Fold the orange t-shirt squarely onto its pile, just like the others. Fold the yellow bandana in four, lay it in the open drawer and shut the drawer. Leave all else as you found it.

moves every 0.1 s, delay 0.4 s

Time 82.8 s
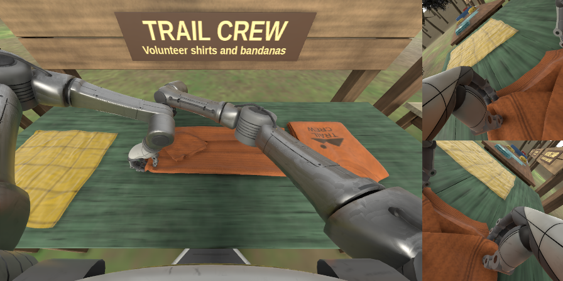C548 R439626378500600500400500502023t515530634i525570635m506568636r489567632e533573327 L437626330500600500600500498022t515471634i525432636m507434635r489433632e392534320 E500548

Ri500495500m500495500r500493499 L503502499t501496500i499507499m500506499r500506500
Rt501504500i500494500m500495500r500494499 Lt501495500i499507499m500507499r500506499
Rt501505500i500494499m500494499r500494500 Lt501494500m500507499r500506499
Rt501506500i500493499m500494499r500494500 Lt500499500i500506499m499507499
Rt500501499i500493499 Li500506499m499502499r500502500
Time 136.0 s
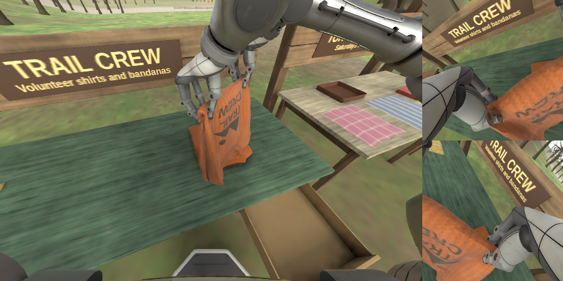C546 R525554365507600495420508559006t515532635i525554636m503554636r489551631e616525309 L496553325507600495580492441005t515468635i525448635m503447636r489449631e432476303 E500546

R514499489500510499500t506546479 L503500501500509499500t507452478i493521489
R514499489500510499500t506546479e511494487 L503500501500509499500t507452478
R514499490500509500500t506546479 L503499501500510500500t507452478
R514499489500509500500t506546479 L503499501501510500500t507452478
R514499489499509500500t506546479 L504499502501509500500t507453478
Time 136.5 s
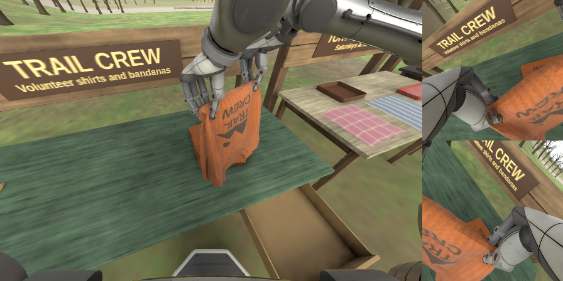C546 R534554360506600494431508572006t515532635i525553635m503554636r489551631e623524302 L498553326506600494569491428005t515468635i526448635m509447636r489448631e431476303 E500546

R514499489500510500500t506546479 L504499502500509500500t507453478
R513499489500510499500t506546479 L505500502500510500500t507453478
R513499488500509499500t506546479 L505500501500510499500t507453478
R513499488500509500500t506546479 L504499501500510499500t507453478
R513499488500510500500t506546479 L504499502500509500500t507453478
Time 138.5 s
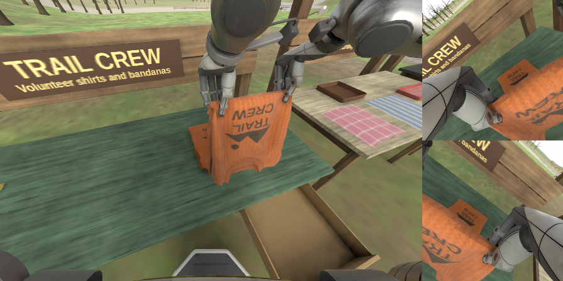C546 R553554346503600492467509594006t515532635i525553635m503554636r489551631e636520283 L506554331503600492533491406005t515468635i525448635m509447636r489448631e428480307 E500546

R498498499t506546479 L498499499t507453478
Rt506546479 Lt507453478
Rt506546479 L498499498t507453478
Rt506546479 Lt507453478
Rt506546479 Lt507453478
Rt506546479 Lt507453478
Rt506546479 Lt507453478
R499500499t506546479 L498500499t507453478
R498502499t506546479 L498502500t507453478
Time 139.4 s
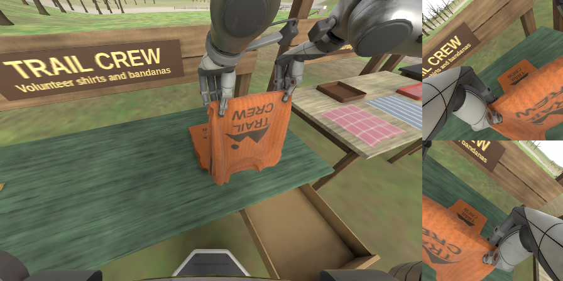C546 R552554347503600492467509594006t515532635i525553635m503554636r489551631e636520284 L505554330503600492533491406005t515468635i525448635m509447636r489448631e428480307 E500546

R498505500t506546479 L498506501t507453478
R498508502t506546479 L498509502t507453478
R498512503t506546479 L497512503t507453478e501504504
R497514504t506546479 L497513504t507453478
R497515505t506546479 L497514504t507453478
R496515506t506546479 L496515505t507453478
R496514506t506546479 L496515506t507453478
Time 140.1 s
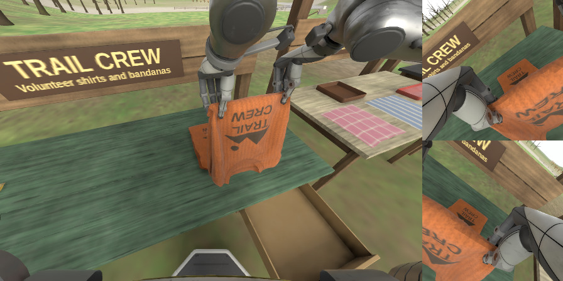C546 R552557347503600492467509594006t515532635i525553635m503554636r489551631e636522285 L505557332503600492533491406005t515468635i525448635m509447636r489448631e429481308 E500546

R496513507t506546479 L496514507t507453478
R496514507t506546479 L495513507t507453478
R496513508t506546479 L495513507t507453478
R495512508t506546479 L495513508t507453478
R495512509t506546479 L495512510t507453478
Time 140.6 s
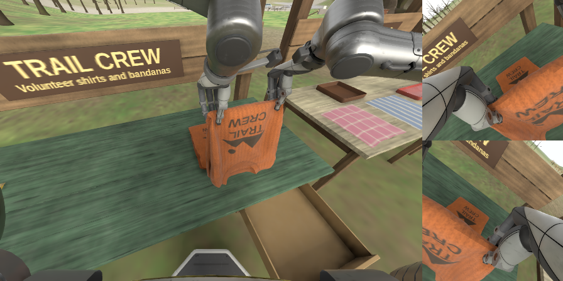C546 R551564350503600492467509594006t515532635i525553635m503554636r489551631e635525287 L504564334503600491533491406005t515468635i525448635m509447636r489448631e429484310 E500546

R495512510t506546479 L495512510t507453478
R495511511t506546479e494506510 L494511511t507453478
R495511511t506546479 L494511511t507453478
R495511510t506546479 L494511511t507453478
R494510511t506546479 L495511511t507453478
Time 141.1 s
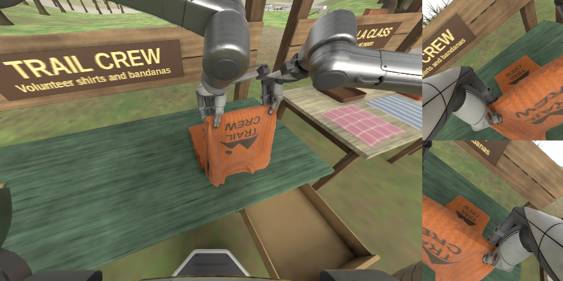C546 R549572355503600491467509594006t515532635i525553635m503554636r489551631e633530291 L502572339503600491533491406005t515468635i525448635m509447636r489448631e428488314 E500546

R494510511t506546479 L495510511t507453478
R495509512t506546479 L494510511t507453478
R494509512t506546479 L494509511t507453478
R494509512t506546479 L494509512t507453478
R494509512t506546479 L494509512t507453478
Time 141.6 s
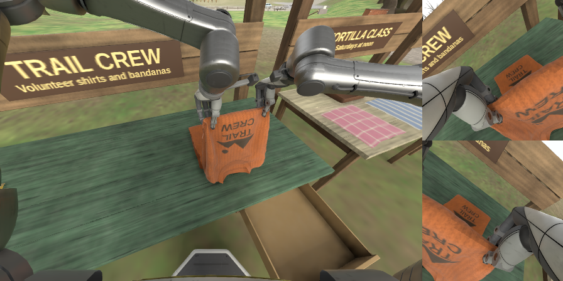C546 R547579362503600491467509594006t515532635i525553635m503554636r489551631e630534297 L500579346502600491533491406005t515468635i525448635m509447636r489448631e427494317 E500546

R495509512t506546479 L493509512t507453478
R494509512t506546479 L494509512t507453478
R494509512t506546479 L494509512t507453478e498508504
R494509511t506546479 L494509512t507453478e499507503
R495509512t506546479 L494509512t507453478
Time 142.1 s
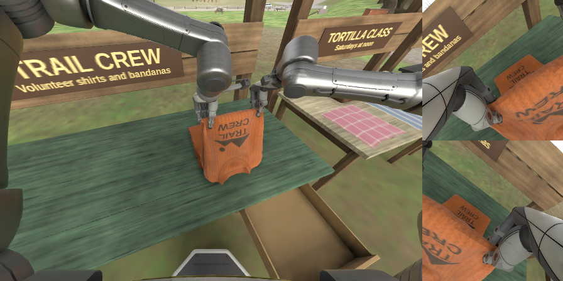C546 R545584369503600491467509594006t515532635i525553635m503554636r489551631e627538301 L498584353502600491533491406005t515468635i525448635m509447636r489448631e426497319 E500546

R495509512t506546479 L494510512t507453478
R494509512t506546479 L494510512t507453478
R494510512t506546479 L494510511t507453478
R494510512t506546479 L494509512t507453478
R495509512t506546479e491505508 L494509512t507453478
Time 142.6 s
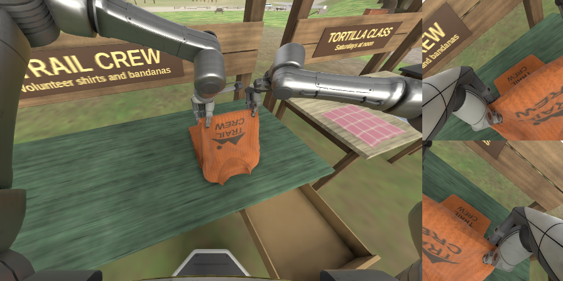C546 R542589375503600491467509594006t515532635i525553635m503554636r489551631e624541305 L495589359502600491533491406005t515468635i525448635m509447636r489448631e425501321 E500546

R494509512t506546479 L495509511t507453478
R495509511t506546479 L494509511t507453478
R495510511t506546479 L494510512t507453478
R495509512t506546479 L494510512t507453478
R494509512t506546479 L495510512t507453478
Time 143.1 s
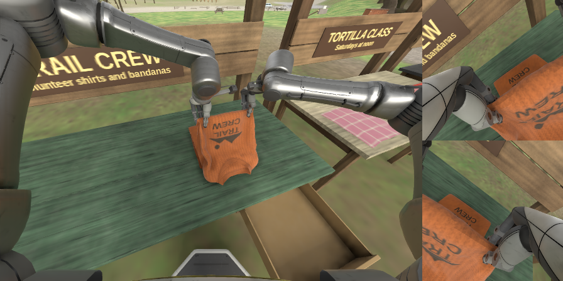C546 R540595383503600491467509594006t515532635i525553635m503554636r489551631e618545310 L493595367502600491533491406005t515468635i525448635m509447636r489448631e424506323 E500546

R494509512t506546479 L494510512t507453478
R495510511t506546479 L494510511t507453478
R495510511t506546479 L495509511t507453478
R495510511t506546479 L495510511t507453478
R495510511t506546479 L495510511t507453478
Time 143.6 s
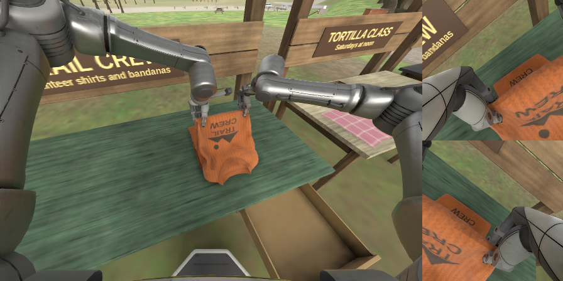C546 R537600390503600491467509594006t515532635i525553635m503554636r489551631e614549314 L490600374502600491533491406005t515468635i525448635m509447636r489448631e423511325 E500546

R495510511t506546479 L495511511t507453478
R495510511t506546479 L495511511t507453478
R495511511t506546479 L494511510t507453478
R495511511t506546479 L495510510t507453478
R496511510t506546479 L495511510t507453478
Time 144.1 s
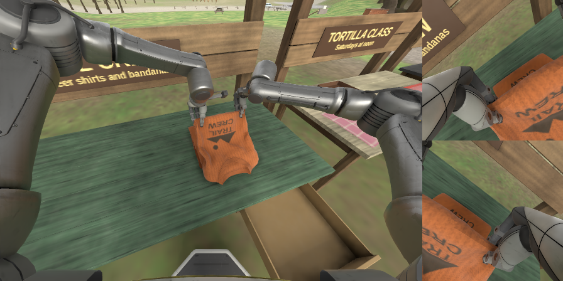C546 R535606396503600491467509594006t515532635i525553635m503554636r489551631e609552317 L488606380502600491533491406005t515468635i525448635m509447636r489448631e423516327 E500546

R495511510t506546479 L495511511t507453478
R495511510t506546479 L495511511t507453478
R495511511t506546479 L495512510t507453478
R496511510t506546479 L495512510t507453478
R496511510t506546479e485504507 L495511510t507453478
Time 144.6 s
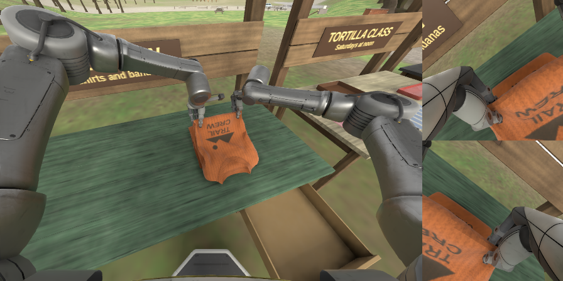C546 R533612403503600491467509594006t515532635i525553635m503554636r489551631e603557320 L486612387502600491533491406005t515468635i525448635m509447636r489448631e424521329 E500546

R496511510t506546479e485505506 L495511510t507453478
R495511510t506546479 L495511510t507453478
R495512509t506546479 L496512509t507453478
R496512509t506546479 L496513509t507453478
R496512509t506546479 L496512509t507453478
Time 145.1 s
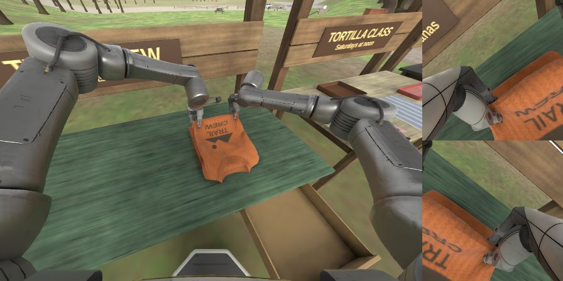C546 R531619409503600491467509594006t515532635i525553635m503554636r489551631e597559323 L484619393502600491533491406005t515468635i525448635m509447636r489448631e425527330 E500546

R496512509t506546479 L496512509t507453478
R496512509t506546479 L495512509t507453478
R496513509t506546479 L495512509t507453478
R497512508t506546479 L496512508t507453478
R497511507t506546479 L497511508t507453478
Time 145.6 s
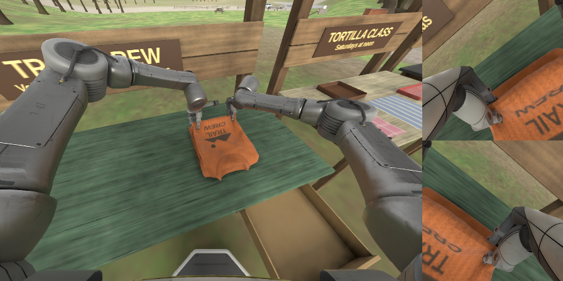C546 R529626414503600491467509594006t515532635i525553635m503554636r489551631e591564325 L482626398503600491533491406005t515468635i525448635m509447636r489448631e426534332 E500546

R498509506t506546479 L497509506t507453478
R498506504t506546479 L498507504t507453478
R499503502501501500500t506546479 L498503502t507453478
R499501500t506546479 L499501500t507453478
Rt506546479 Lt507453478
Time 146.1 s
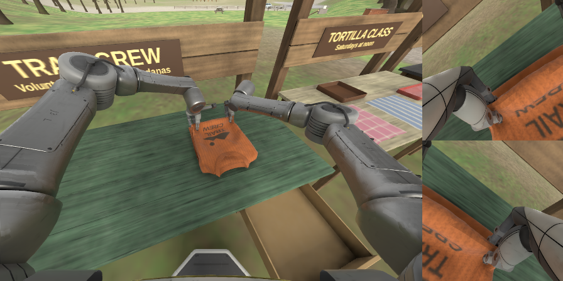C546 R527633419503600491467509594006t515532635i525553635m503554636r489551631e584568327 L480633403503600491533491406005t515468635i525448635m509447636r489448631e428540333 E500546

Rt506546479 Lt507453478
Rt506546479 Lt507453478
Rt506546479 Lt507453478
Rt506546479 Lt507453478
R501498498t506546479 L501498499t507453478
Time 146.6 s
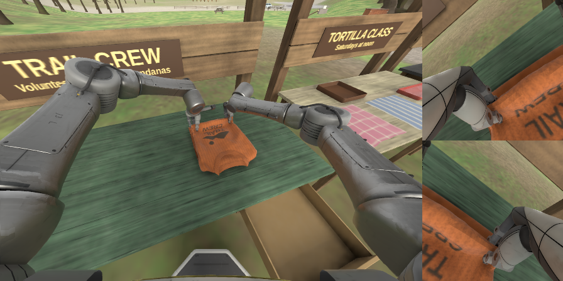C546 R527635421503600492468509594006t515532635i525553635m503554636r489551631e583569327 L480635405503600492533491406005t515468635i525448635m509447636r489448631e428541333 E500546

Rt506546479 Lt507453478
Rt506546479 Lt507453478
Rt506546479 Lt507453478
Rt506546479 Lt507453478
Rt506546479 Lt507453478
R500499499t506546479 Lt507453478
Rt506546479 Lt507453478
Rt506546479 Lt507453478
Rt506546479 Lt507453478
Rt506546479 Lt507453478
Rt506546479 Lt507453478
Rt506546479 Lt507453478
Rt506546479 Lt507453478
Rt506546479 Lt507453478
Rt506546479 Lt507453478
Rt506546479 Lt507453478
Rt506546479 Lt507453478
Rt506546479 Lt507453478
Rt506546479 Lt507453478
Rt506546479 Lt507453478
Rt506546479 Lt507453478
Rt506546479 Lt507453478
Rt506546479 Lt507453478
Rt506546479 Lt507453478
Rt506546479 Lt507453478
Rt506546479 Lt507453478
Rt506546479 Lt507453478
Rt506546479 Lt507453478
R499501500t506546479 L499501500t507453478
R499503502t506546479 L498503502t507453478
R498504503t506546479 L498505504t507453478
R498504504t506546479 L498505504t507453478
R498504504t506546479 L498504503t507453478
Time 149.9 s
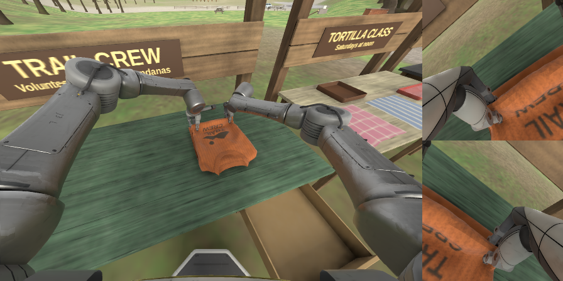C546 R527635421503600492468509594006t515532635i525553635m503554636r489551631e582569327 L480635405503600492533491406005t515468635i525448635m509447636r489448631e428541333 E500546

R498503503t506546479 L497503503t507453478
R499502501t506546479 L498502502t507453478
Rt506546479 Lt507452478
Rt506546479 Lt507452478
Rt506546479 Lt507452478
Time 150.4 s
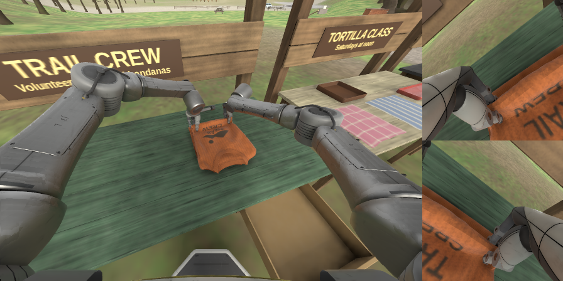C546 R526637423503600492468509594006t515532635i525553635m503554636r489551631e579570327 L479637407503600491533491406005t515468635i525448635m509447636r489448631e429544333 E500546

Rt506546479 Lt507453478
Rt506546479 Lt507453478
R500499499t506545480i493478489r500496498 Lt506454479i494520489m496512492r500504498
R499498500500500500500t503529489i498495497m502498497r500509501 L499499500t503470489i498504497m498499497r500491501
R499498501t499499498i502521502m502521501r499528503 L499499502t498501498i501478502m500477501r500477502
R498498502t496478499i500534501m501533500r500535501 L498499502t496524499i501466501m498465500r500467501
R498499502t495470499i499536498m502535498r501532499 L498499502t495531500i500465499m498468499r500467498
R499498502t496474499i498524497m502522498r501518498 L499498502t496524499i499476498m497481498r500480498
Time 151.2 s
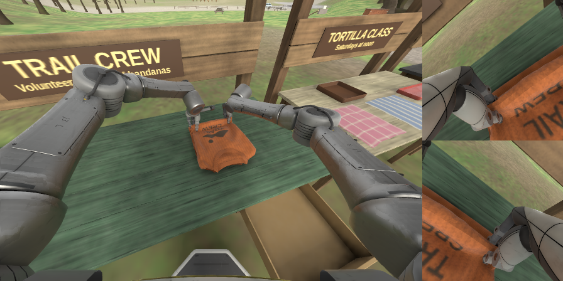C546 R526638424503600492468509594006t515532635i525553635m503554636r488551631e578570328 L479638408503600491533491406005t515468635i525448635m509447636r489448631e429545333 E500546

R499498501t499491499i499509498m501508498 L499498501t499508499i499491499m499492499
R499498501t500500501i500501500m500500499 L499498501t500500499m500498500
R499498501t500503501m500499501 L499498502t500498500i500501500
R499498501t500502500m500499501 L499499502
R499498501i500499500 L499499502
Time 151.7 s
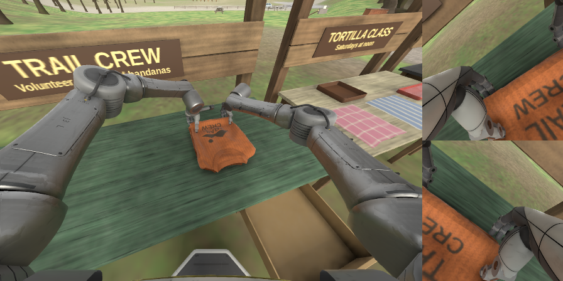C546 R525637425503600492468509594069t512508634i525593635m506594635r489592632e575570328 L478637409503600492532491406068t512492634i525407636m507408636r489407631e430545333 E500546

R499498501 L499498502
R499498501 L499498501
R499498501 L499498501
R498498501 L499498502
R499497501 L498498502
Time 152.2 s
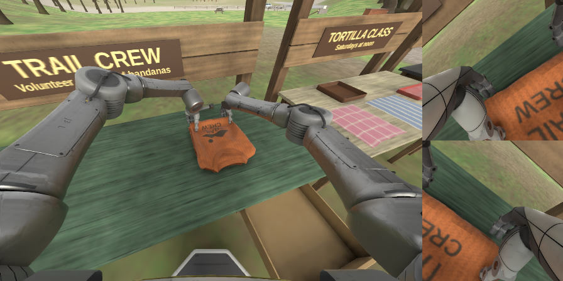C546 R525637427503600492468509594069t512508634i525594635m507594636r489594632e572570329 L478637411503600492532491406070t512492634i525406635m507406635r489406631e430546333 E500546

R499497501 L498498502
R499498501 L499498502
R498498500 L499498501
R499498500 L499498501
R499498501 L498498502
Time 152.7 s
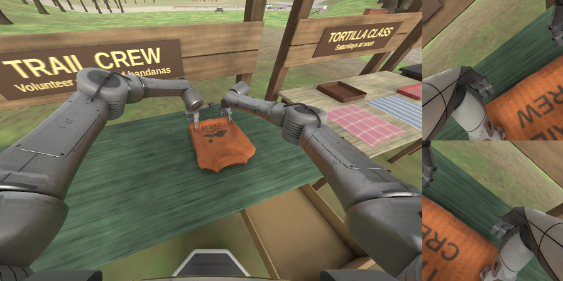C546 R524637429503600492468509594069t512508634i525594635m507594636r489594632e568570329 L477637413503600491532491406070t512492634i525406635m507406635r489406631e430547333 E500546

R499498501 L499498502
R499498500 L499499501
L499499500
hold
hold
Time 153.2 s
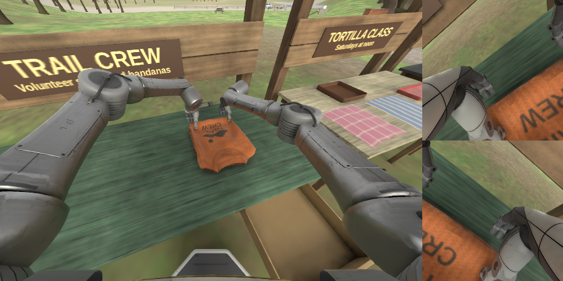C546 R524637431503600492468509594069t512508634i525594635m507594636r489594632e564569330 L477636414503600492532491406070t512492634i525406635m507406635r489406631e431547333 E500546

hold
hold
hold
R501498495
hold
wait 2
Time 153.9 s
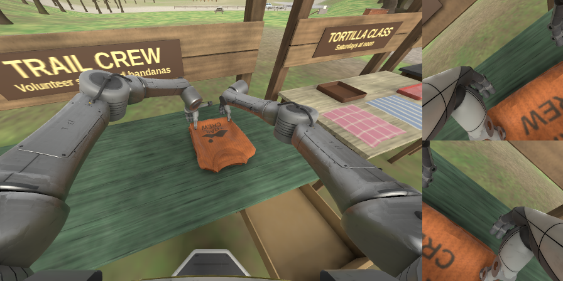C546 R523636431503600492468509594069t512508634i525594635m507594636r489594632e563569330 L476636415503600492532491406070t512492634i525406635m507406635r489406631e431548333 E500546

hold
R499493498t501504500i500496500m500496500r500497500 L500493500t501496500i500504500m500504500r500504500
R499487500t501507500i500492500m500493500r500493500 L499487501t501493500i500507500m500507500r500507500
R499479501t502510500i500490500m500490500r500491500 L498480502t502490500i500510500m500510500r500510500
R499475501t501504500i500495500m500495500r500495500 L498476502t501496500i500505500m500505500r500505500
R499474499500501500500t501503500i500495500m500495499r500495500 L499474501501501500500t501497500i500505500m500505500r500505500
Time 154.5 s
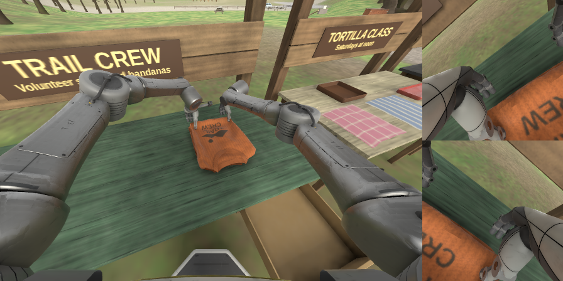C546 R523636431503600492468509594067t512509634i525593635m507593636r489593632e564569330 L476636415503600491532491406068t512491634i525407635m507407636r489406631e431547333 E500546

R500476497501503500500t500503500r500496500e502486502 L500475499501503500500t500497500i500504500m500504500r500504500
R503477494501504500500m500497500 L499477497501504500500i500503500
R505478492501504500500t500503500i500498500m500499500 L497479494501505500500i500502500
R506479489501505500500t501512498i499493499m500496499 L496480491501505500500t501489499i499507499m500504499
R507480487501505500500t500501500i499500500m500499500 L494480489501505500500t500499500i500501500m500500499
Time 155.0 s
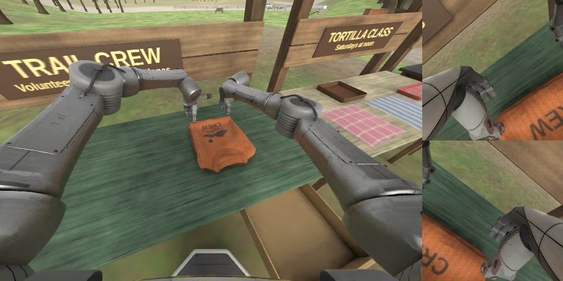C546 R523625433503600492469508595048t513518634i525582635m507582635r489583632e565563331 L476625417502600493531492405049t513482634i525418635m507418636r489417631e429541333 E500546

R509481484501505500500i500502501m500500501 L493481487501505500500i500498500m500499500
R511482482501505501500m500502501 L492481485501505500500
R513482479501505501500 L491482482501505500500
R515483477501504500500 L490483479501505500500e481484491
R516484474501504500500 L488484477500505500500
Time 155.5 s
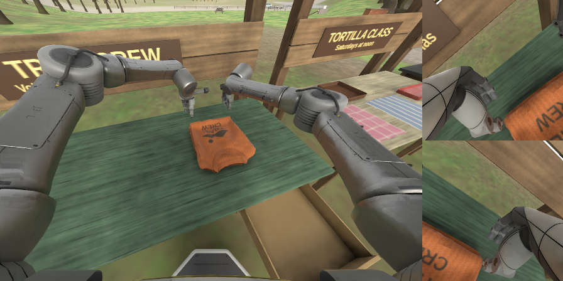C546 R525615429502600494477506597039t514524633i524579635m507580635r489582632e575558330 L473616413502600494523494403039t514476634i524422635m507420635r489419631e422534331 E500546

R518486472500505501500 L487485475500504500500
R520487469500505501500e531491488 L486487472500504500500
R521488467500505500500 L486488470501505500500
R523489464500505500500 L485489467501505501500
R525491460500505500500 L484490464500505501500
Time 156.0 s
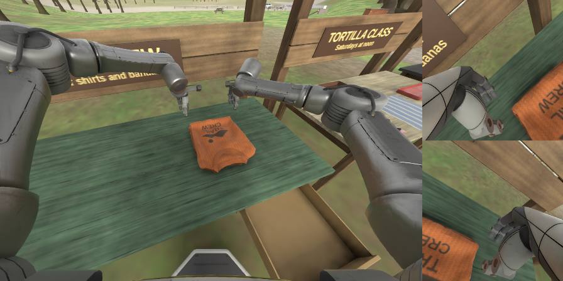C546 R533606416501600497486503599044t514521634i525581636m507581635r489582632e596554324 L467606403501600497514497401044t514479634i525419635m507419635r489419631e408523325 E500546

R527493457500504500500 L483492462500505500500
R528494456500504500500 L483494461501505500500
R527496457500504500500 L484496461500504500500
R524497461500504500500e528494475 L486497464500504500500e480491481
R519499469499503500500e520494480 L489498472e486494486
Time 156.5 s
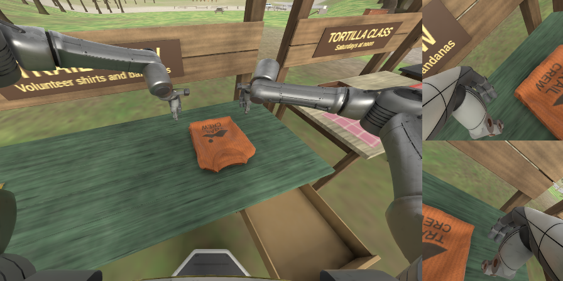C546 R545601397500600499495501600044t514521634i525581636m507581635r489582632e615550313 L459601386501600499505499400044t514479634i525419635m507419635r489419631e393515315 E500546

R514500478499502500500e514497486 L492499480500502501500
R507501488e507498493 L495500489
Re502500499
R500499499
hold
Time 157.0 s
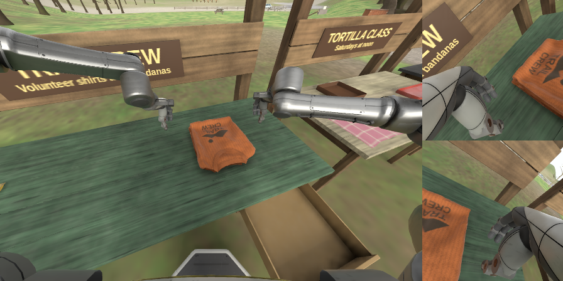C546 R556600381500600500501500600044t514521634i525581636m507581635r489582632e628548302 L453600372501600501499501400044t514479634i525419635m507419635r489419631e384512307 E500546

hold
hold
R500499500
hold
R499499500
hold
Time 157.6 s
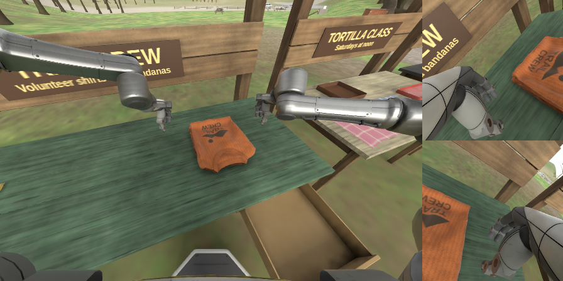C546 R557600379500600500502500600044t514521634i525581636m507581635r489582632e630547300 L452600370500600500498500400044t514479634i525419635m507419635r489419631e382511305 E500546

hold
hold
R497501502500499500500 L503501502499499499500
R494504506499498500500 L506503505499498499500
R490507512498497500500 L510507510498497500500
R486509517498496499500 L513509514498496500500
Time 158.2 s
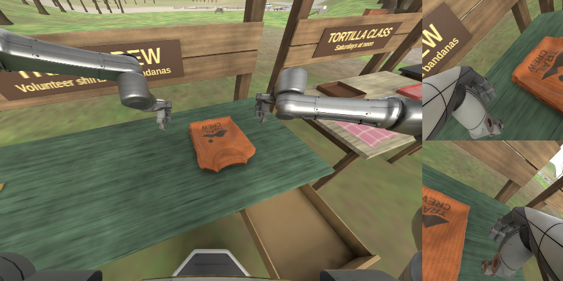C546 R557600379500600500502500600044t514521634i525581636m507581635r489582632e629547300 L452600370500600500498500400044t514479634i525419635m507419635r489419631e382511305 E500546

R483510520498494499500 L517511517498494500500
R481511522498494500500 L519512519497493499500
R481511523497494500500 L520512520497493499500
R480512523497493499500 L519512520497494499500
R480512523498493499500 L519512520498494500500
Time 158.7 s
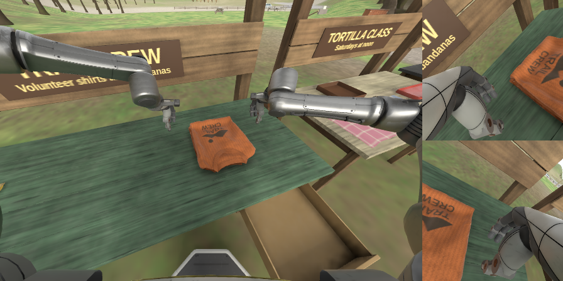C546 R551604386501600496495504600044t514521634i525581636m507581635r489582632e623550307 L457604376501600496505496400044t514479634i525419635m507419635r489419631e390514312 E500546

R480513523498494500500e472505518 L520512520498493500500
R480512523498494500500 L520513519498493499500
R480511523498493500500 L520512519497493499500
R480513523497493499500 L519513520497494499500
R480512523497494499500 L519512520498494499500
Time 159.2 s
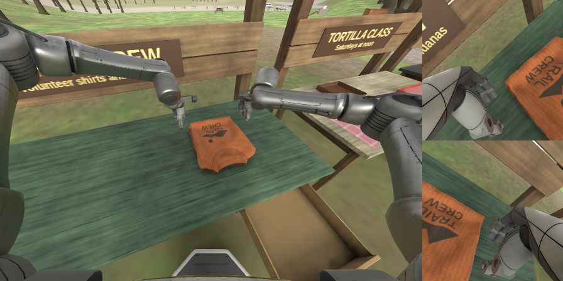C546 R541612399503599490483510598044t514521634i525581636m507581635r489582632e610554317 L468611386502600490517490402044t514479634i525419635m507419635r489419631e404521323 E500546

R482511521498494499500 L517511517498494500500
R484509517499495500500 L515509514498495500500
R488506512499496500500 L512506511499496499500
R492503508 L508504507500497499500
R496501504500499500500 L504502503
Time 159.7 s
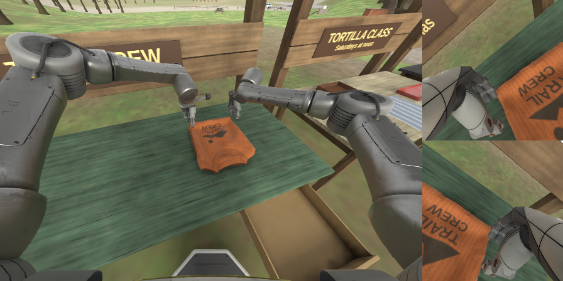C546 R532619411505599484472517595044t514521634i525581636m507581635r489582632e593557325 L478619396505599485528484405044t514479634i525419635m507419635r489419631e419530330 E500546

L501500500
hold
R500499498501500500500
R500499498
hold
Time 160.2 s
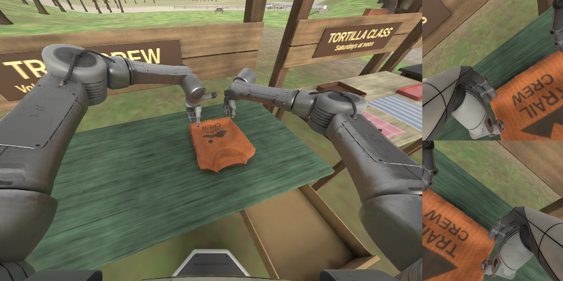C546 R528621415506598483468518593044t514521634i525581636m507581635r489582632e585558327 L482621400506598483532482407044t514479634i525419635m507419635r489419631e424534331 E500546

hold
R500500499 L500501499
R500502499 L500503499
R500505499 L500505499
R500507499 L499507499
R499509499 L499508499
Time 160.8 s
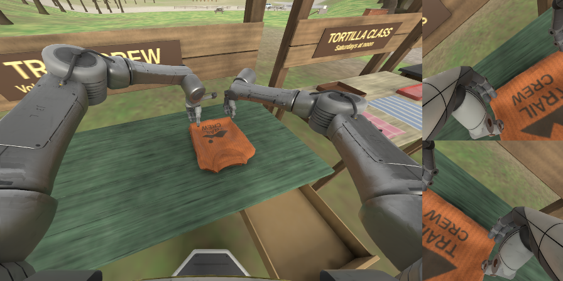C546 R528621415506598484468517593044t514521634i525581636m507581635r489582632e586559327 L482621400506598484532483407044t514479634i525419635m507419635r489419631e424534332 E500546

R499510499 L499509500
R499510500 L499510500
R499510500 L499510501
R499509501 L499509501
R499509501 L499509501
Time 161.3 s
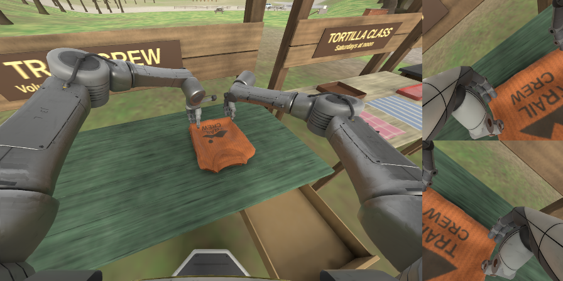C546 R528624416506598484468517593044t514521634i525581636m507581635r489582632e585560327 L482625400506598484532482407044t514479634i525419635m507419635r489419631e425536332 E500546

R499509502 L499509502
R498510503 L498510503
R497509504 L498509505
R497508505 L497508506
R498505506 L497505506
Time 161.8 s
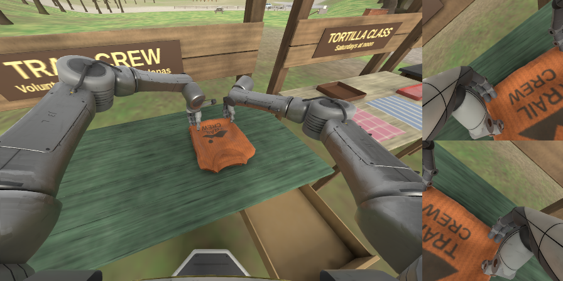C546 R527631417506598483468518593044t514521634i525581636m507581635r489582632e582565328 L482631401506598484532482407044t514479634i525419635m507419635r489419631e426541333 E500546

R497503506 L497504506
R497501506 L497502507
R497501506 L497501507
R498500505i500500499 L497500505
R498500503 L498500503
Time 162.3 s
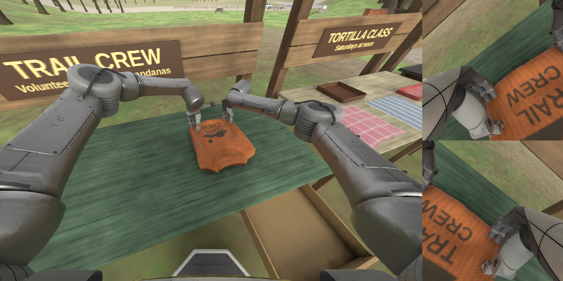C546 R526635420506598483468518593044t514521634i525581636m507581635r489582632e576567329 L481635405506598484532482407044t514479634i525419635m507419635r489419631e428545333 E500546

L499499501
hold
hold
hold
hold
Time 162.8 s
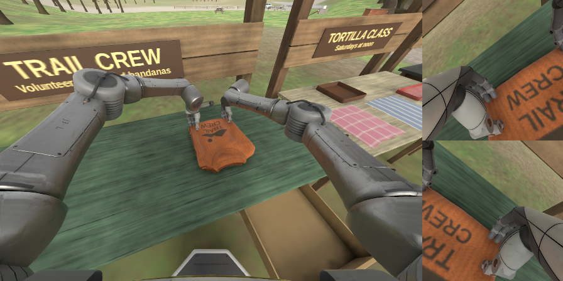C546 R525636424506598483468518593044t514521634i525580635m507581635r489582632e570567330 L480636408506598484532482407044t514479634i525419635m507419635r489419631e429547333 E500546

R499494499 L499494500
R499488500 L499489501
R499480499 L500481500
R501474497e501485503 L500474497
R502468493 L501468493
R504465490 L503466490
